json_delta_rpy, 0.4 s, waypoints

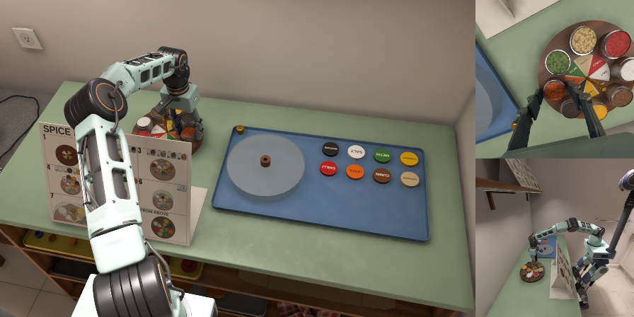R 655 143 57, 0 -1 -100, 15 99 -1, 60. Base. Camera -165 -257 1043, 59 18 -79, 22 -97 -6

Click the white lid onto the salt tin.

{"arm": {"position": {"x": 4.4, "y": -19.5, "z": 60.0}, "rotation": {"roll": -0.1, "pitch": -0.4, "yaw": -0.1}}, "base": {"forward": 0.0, "left": -0.2, "turn_left": 0.0}}
